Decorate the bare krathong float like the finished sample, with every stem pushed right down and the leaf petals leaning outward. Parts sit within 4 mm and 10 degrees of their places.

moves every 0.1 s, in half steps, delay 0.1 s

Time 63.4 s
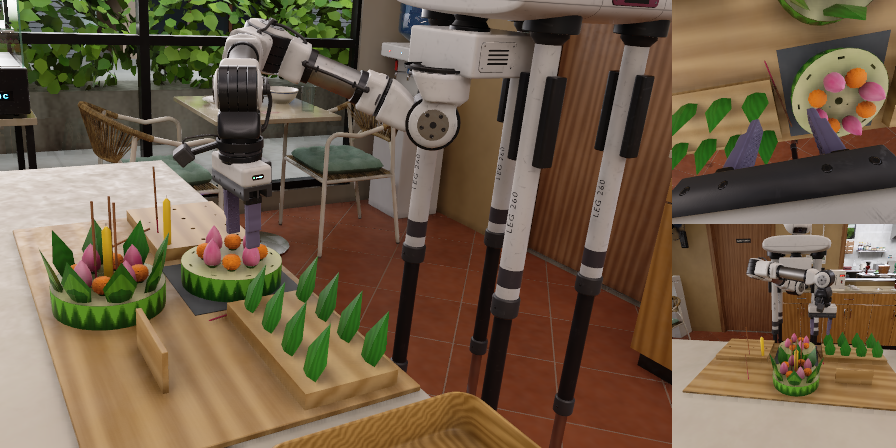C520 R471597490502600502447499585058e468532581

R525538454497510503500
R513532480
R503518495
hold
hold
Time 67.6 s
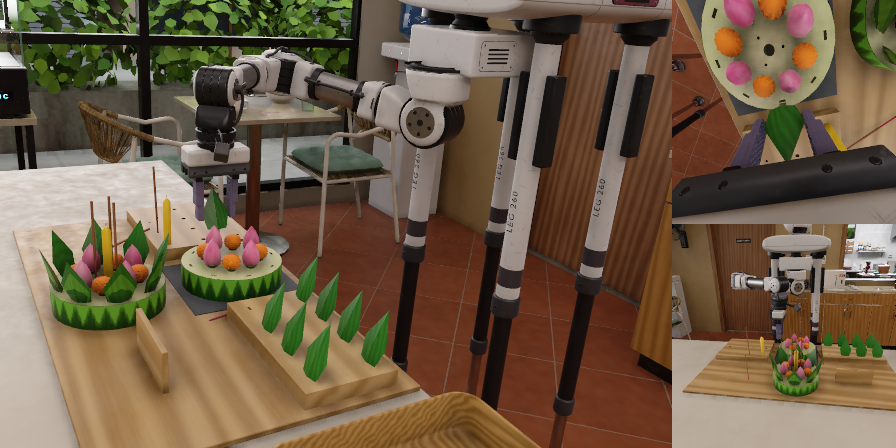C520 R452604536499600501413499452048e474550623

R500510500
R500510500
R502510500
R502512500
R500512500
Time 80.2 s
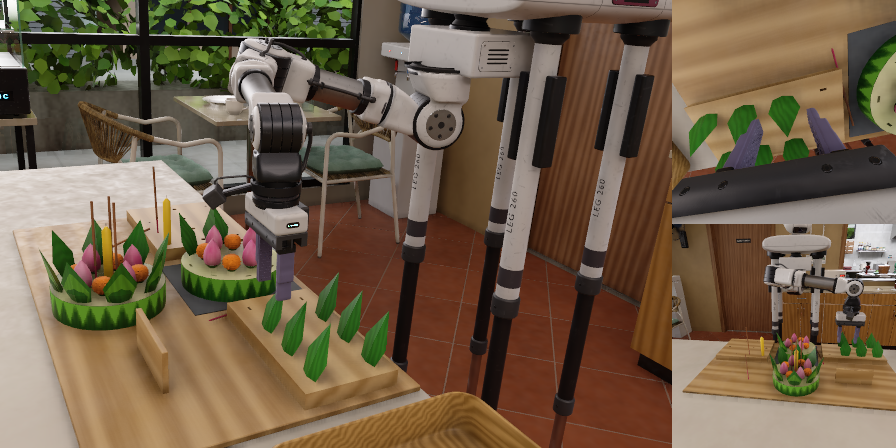C520 R484605467500600500452500588058e470539556

hold
R500508500
R502524501500498500500
R502538501502496500500
R502542500
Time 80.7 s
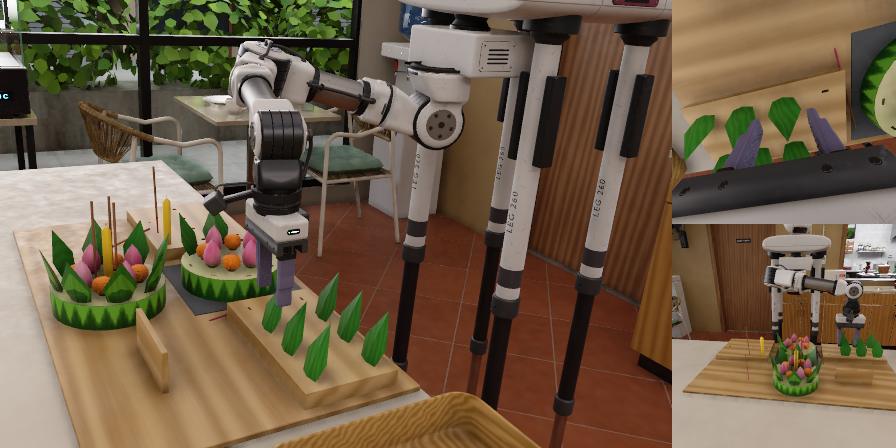C520 R485608467500600500451500587058e470540556

R500536500
R500524500
R500514500
R502508500
R500504500498500500460
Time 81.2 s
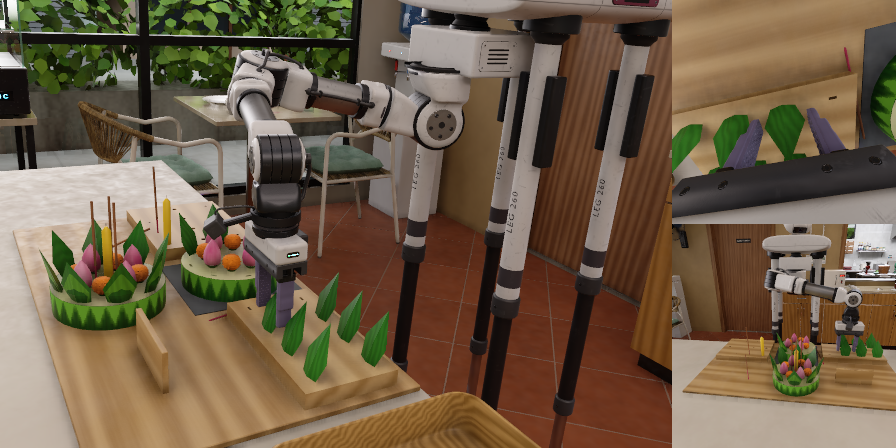C520 R485616467500600500451500587058e469544555

R500502500498500500460
R500500500500500500460
hold
R500500500500500500460
R500500500500500500490
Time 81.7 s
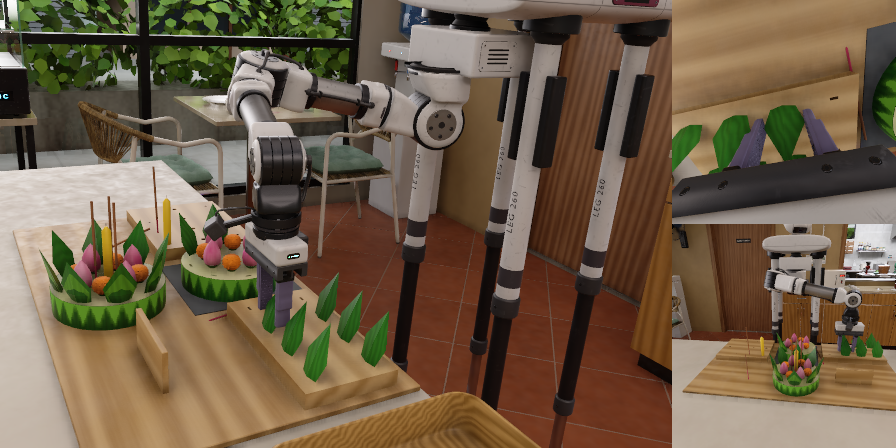C520 R485616467500600500451500587048e469544555

R500490500500500500490
R500472500500500500490
R498448507
R496428516500496500500
R488420540500490500500
R480426573502482500500e489470577
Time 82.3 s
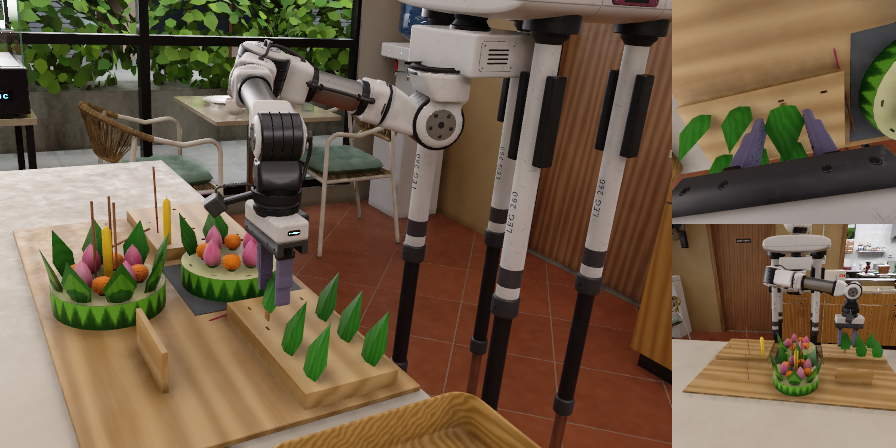C520 R484606468500600500450500586048e470539557

R473442602501472498500
R470462615501464498500
R469474620502460500500
R469480622502456500500
R469482620502454500500
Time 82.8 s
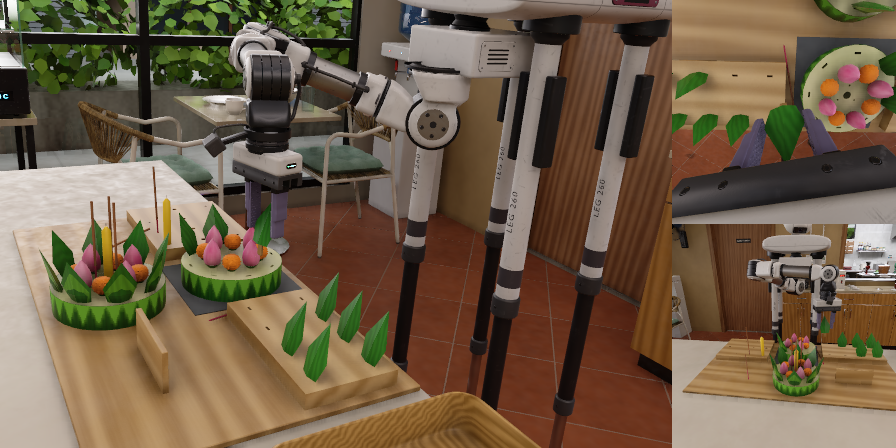C520 R478592495500600500428500570048e468534584

R469482620502456500500
R469492620501458498500
R469508620501462498500
R474534600500472500500
R481564571500480500500
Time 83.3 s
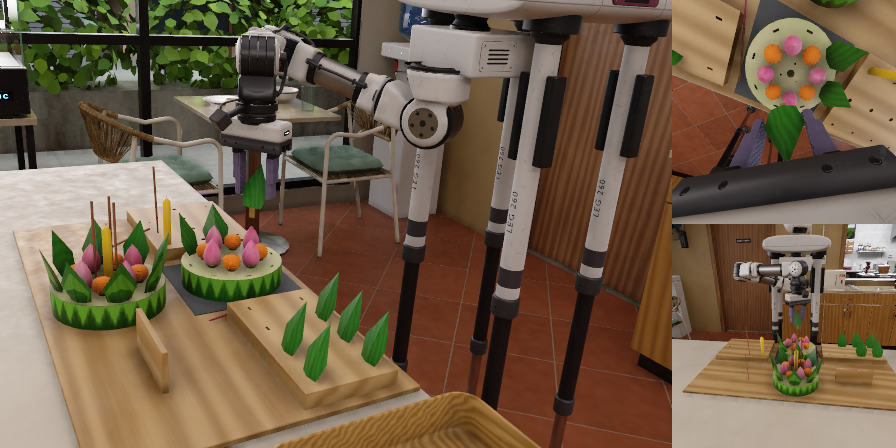C520 R471589527500600501407500537048e473538617

R490572540502488500500e507548535
R496558516
R499534504500498500500
R500514500
hold
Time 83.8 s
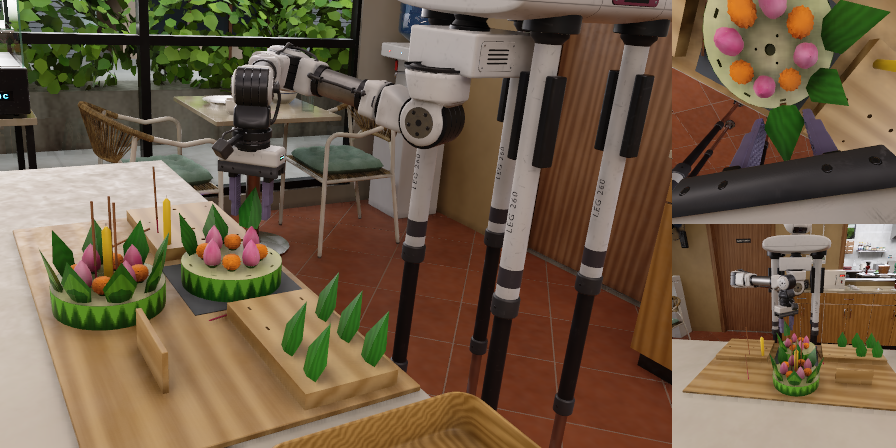C520 R468604537500600501404499527048e476548627

hold
hold
R500502500
R500506500
R500510500500498498500
R500512500
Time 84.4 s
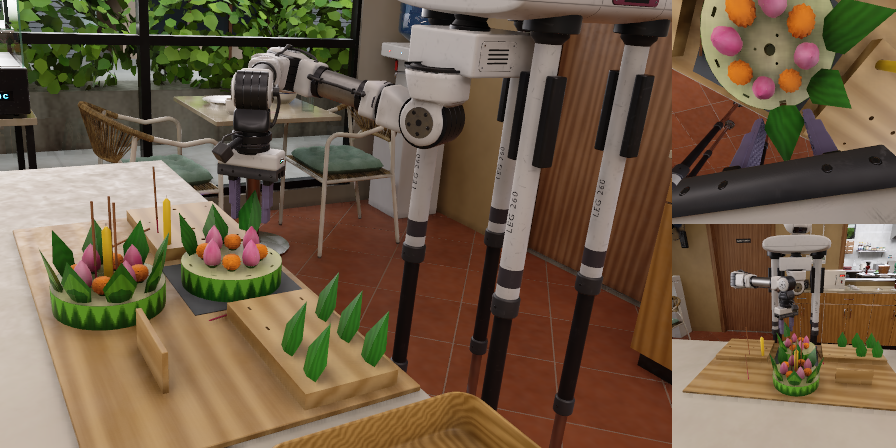C520 R468605537500600501404500527048e476548627

R500512500
R500512500
R500512500
R500510500
R500510500
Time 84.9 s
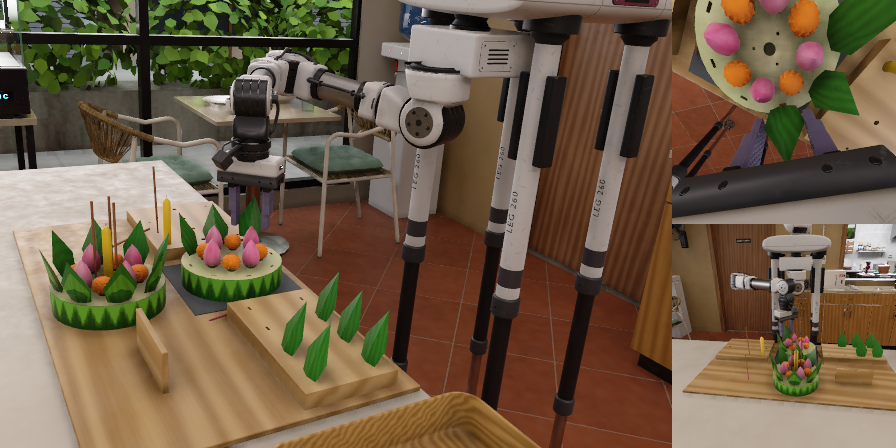C520 R468608537501600501403500526048e476550627

R500512500
R500512500
R500512500
R500510500
R500508500
